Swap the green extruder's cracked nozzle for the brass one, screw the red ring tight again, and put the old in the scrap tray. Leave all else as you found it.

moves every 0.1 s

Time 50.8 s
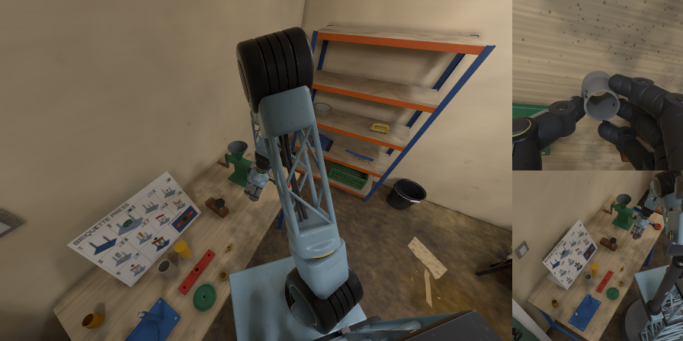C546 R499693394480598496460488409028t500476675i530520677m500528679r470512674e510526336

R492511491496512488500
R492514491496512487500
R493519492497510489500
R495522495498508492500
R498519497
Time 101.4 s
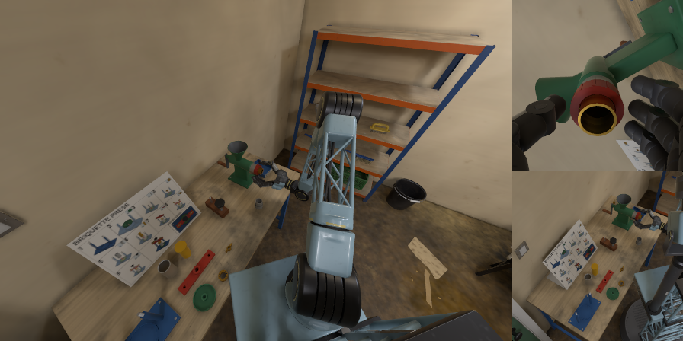C546 R508681426416500554470583453072t500451676i530545678m500547678r470546678e566567380

hold
hold
R500500500510500493500t500504500i500497501m500496500r500496500
R500499500520500487500t500507500i500493501m500493500r500493500
R499499500521500487500t500510500i500490500m500490500r500490500
R500500500515500491500t500511500i500495500m500490500r500495500
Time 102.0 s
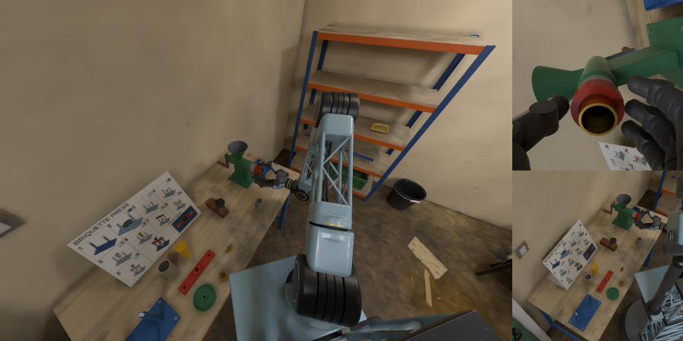C546 R508681426416500554482594472062t500456676i530540678m500541678r470540678e564567380

R500501500503500498500t500505500i500495500m500495500r500494500
R500500500491500506500i500498499m500498499r500498499
R500500499480500513500t500512497i500494498m500494498r500493498e512500498
R500500500473500517500t500520495i500491498m500489498r500490498
R500500500468500520500t500522494i500491499m500488498r500491498
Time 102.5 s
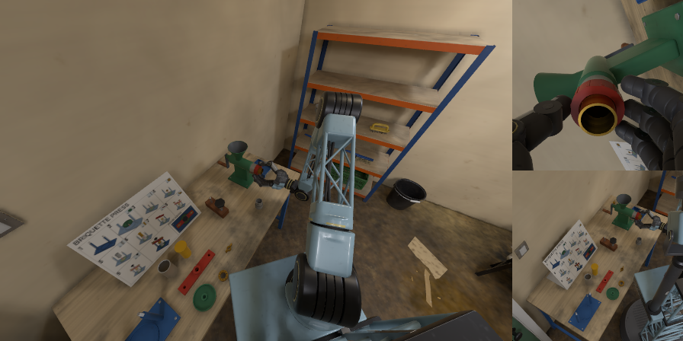C546 R507681426416499554471584455055t500460676i530533677m500539678r470532677e566567380

R500500499465500522500i500492499m500487498r500493499
R500501499463500523500t500518496i500496500m500486498
R499501498463500523500t500514497i500499500m500488498r500499500
R499501498463500524500t500511498i500501501m500490499r500502501
R499501498463501524500t500510498i500503501m500491499r500503501
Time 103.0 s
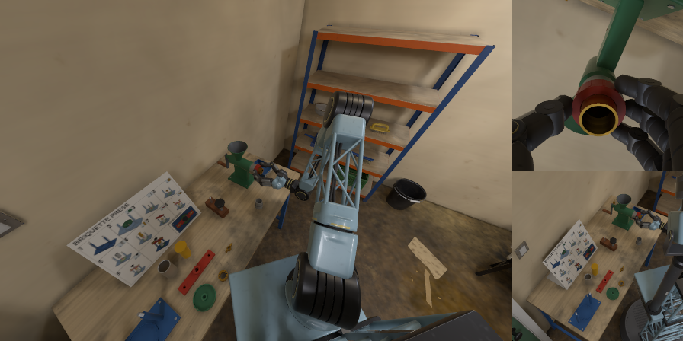C546 R508681426416500554447524418054t500461676i530527676m500539678r470527676e573567378

R499500498463500523500t500508499m500492499r500503501
R499500499463500523500
R499500499463500524500t500508499i500502500r500502500
R499500499463500524500e517503496
R499499499463500523500
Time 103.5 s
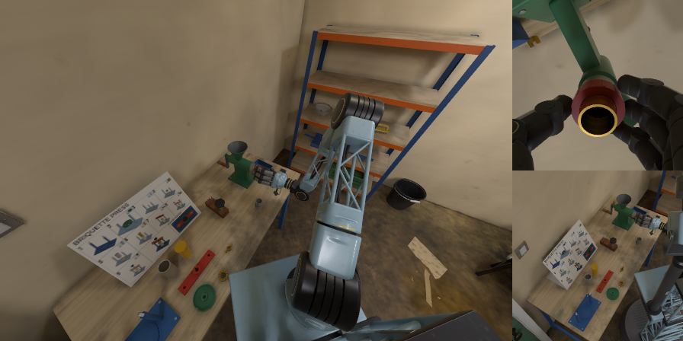C546 R507682426416500554454448428055t500461676i530530677m500539678r470530677e581568376

R499499499463500523500
R499499499463500523500
R499499499463500524500t500510498i500499500m500491499r500499500
R499499499463500524500
R499499499464500523500
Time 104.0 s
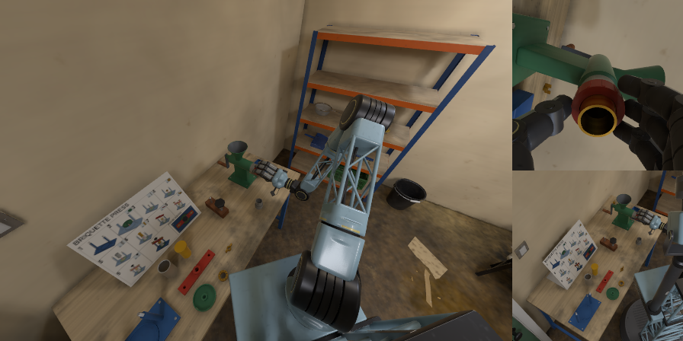C546 R507682426416500554488402482055t500460676i530530677m500539678r470530677e588569374

R499499499464500523500
R499499500463500523500
R499499500463500524500
R499499500464500524500
R499499500464500524500t500508498i500501500m500492498r500501500
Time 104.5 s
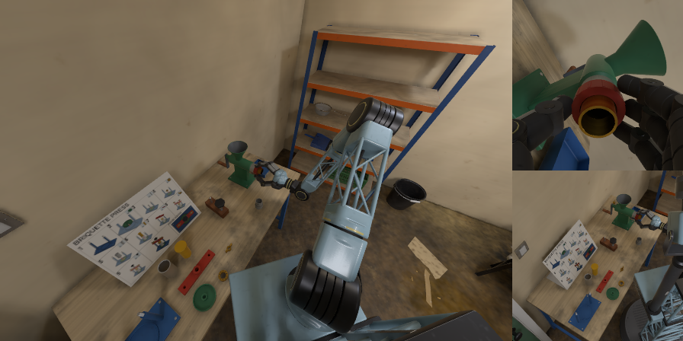C546 R507682426416500554529416545055t500461676i530530677m500539679r470529677e594571372

R500499500464500523500
R500499500463500523500
R500499500463500523500
R500499500463500524500t500510498i500499500m500490499r500499500
R500499500464500524500
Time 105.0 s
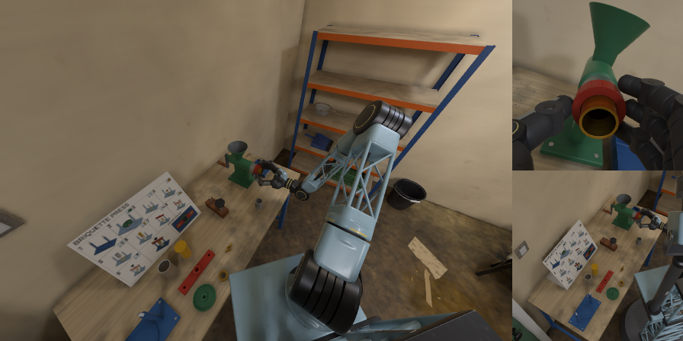C546 R507682426415500553552479583055t500461676i530531677m500540678r470530677e600573370

R500499500464500523500e514507495
R500499501464500523500
R500499501463501523500
R500500501463500523500
R500500500463500523500t500508499m500490498
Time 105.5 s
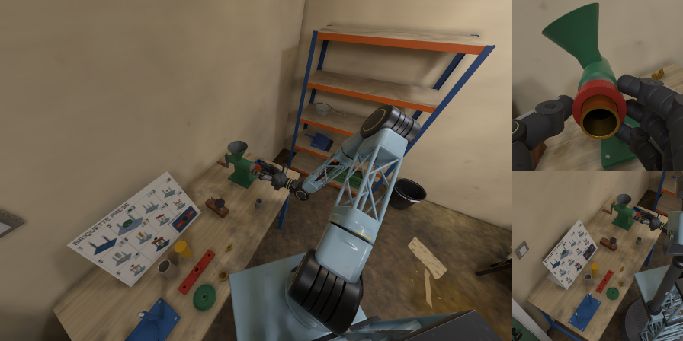C546 R507681426416500554545554571055t500462676i530530677m500540679r470529677e606576368

R500500501465500523500t500507499i500501500r500501500
R500500500468501521500
R500500500477500515500
R500500500489500507500
hold
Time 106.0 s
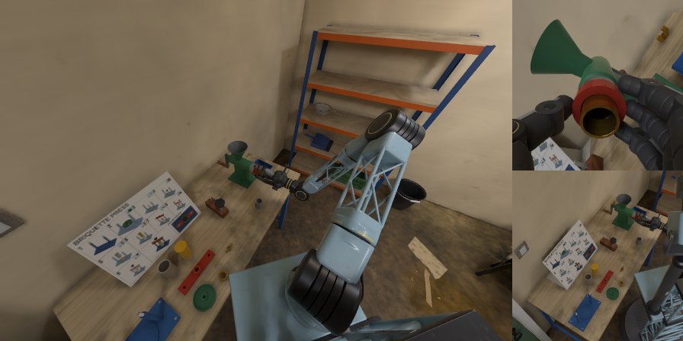C546 R507681426416499554523590536055t500461676i530530677m500540679r470530677e610578367

hold
R500500500489500507500t500506499m500493499
R500500500479500513500t500502500m500497500
R500500500478500514500t500499500m500501500
R500501500484500510500i500501500r500501500
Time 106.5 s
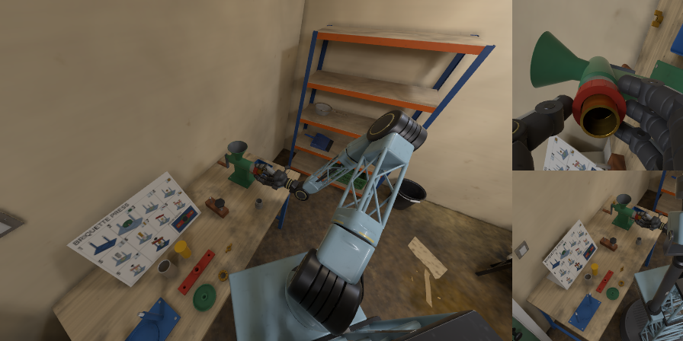C546 R507681426416500554509598515057t500461676i530531677m500541679r470530677e611579366

R500501500497500502500t500499500i500502500m500501500r500502500
R500500500511500493500t500499500m500501500
R499500500523500485500t500497500i500504500m500503500r500504500
R499500500530500481500t500493499i500509500m500506499r500509500
R500500500533500479500t500492500i500513501m500508500r500513501
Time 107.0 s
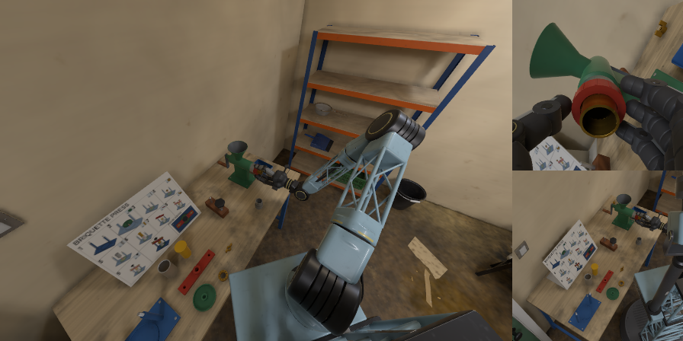C546 R507681426416500554523590536063t500457676i530535677m500543679r470534677e610578367

R500500500535500478500t500494500m500505500r500511501
R500499500536500477500t500497500m500502500
R500500500537500476500i500503500m500499500r500503500
R500500500537500476500m500498500r500502500
R499500500536500477500
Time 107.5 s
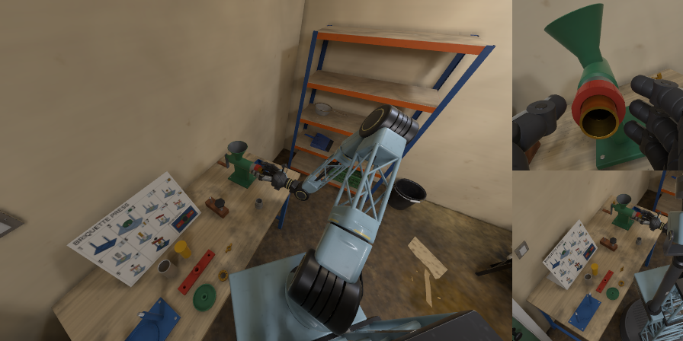C546 R507681426416500554551534579073t500452676i530546678m500547678r470545678e604575369

R500500500536500477500
R500500500536499477500
R500500500536500477500
R499500500536500477500
R500500500537500477500
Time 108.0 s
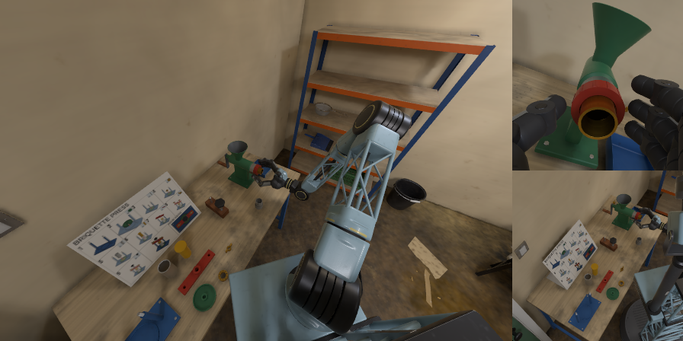C546 R507681426416500554549458577072t500452676i530546678m500547679r470546678e598573371

R500500500537500476500
R500500500536500477500
R499500500536500477500
R500500500536500477500
R500500500536500477500
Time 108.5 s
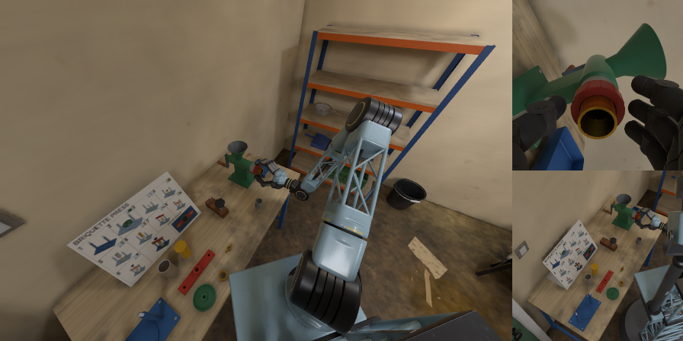C546 R507682426416500554518406529072t500452676i530546678m500547679r470546678e592571373

R500499500536500477500
R500500500535500477500e491497502
R500500500533500479500
R500500499525500484500
R499500500513500491500
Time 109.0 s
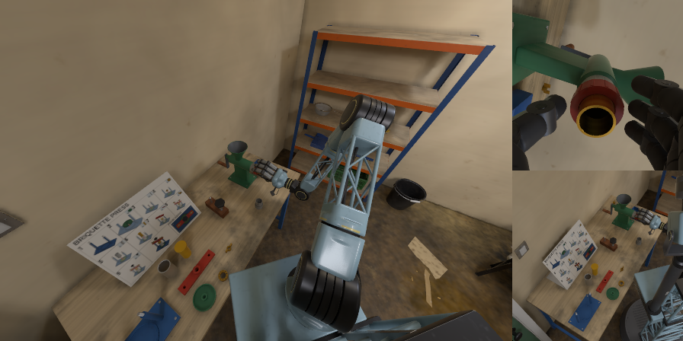C546 R507681426416500554481406471072t500452676i530546678m500547679r470546678e587569374

R499500500
hold
hold
R500500500496500503500t500503500i500497500m500497500r500497500
R500500500493500505500t500507500i500493500m500493500r500493500
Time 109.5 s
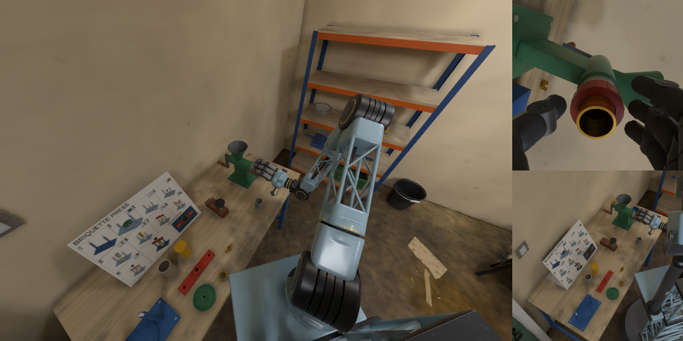C546 R507681426416501554480407470071t500452676i530546678m500546679r470546678e586569374

R500500500491500506500t500510500i500490500m500490500r500490500
R500500499490500506500t500512500i500488500m500488500r500488500
R500500499486500509500t500512500i500488500m500488500r500488500
R500500500482500512500t500499500i500488500m500499499r500488500
R500499500477500515500i500488500r500488500
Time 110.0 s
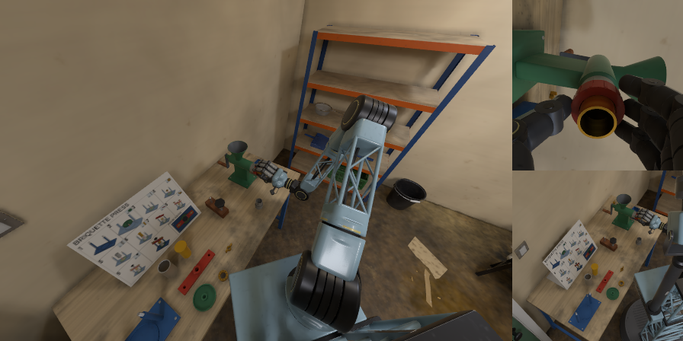C546 R507682426416500554495400492055t500460677i530530678m500539679r470530678e589570374

R499499500473500517500i500488500r500488500
R500500500469500520500t500512498i500499499m500492499r500499499
R500501500466500521500t500522495i500498498m500489499r500498498
R500501501465500522500t500529492i500495496m500485497r500494496
R501499501465500522500t500525493i500492497m500484497r500491497
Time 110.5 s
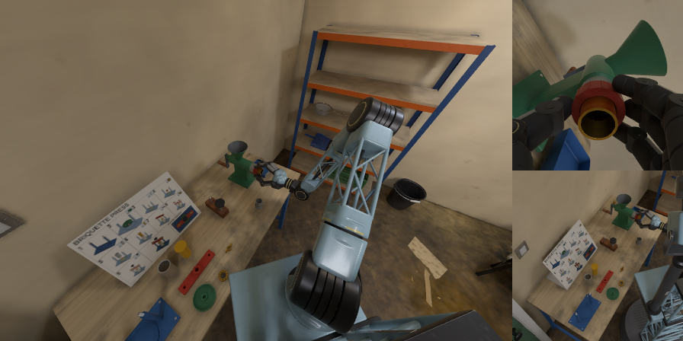C546 R507682426416500554529416546054t500462676i530524677m500539678r470526678e594571372

R501499501465500523500t500525493i500492497m500482497r500489497
R501499501465500523500
R501500501465500522500
R501500501465500521500
R501500501469500520500
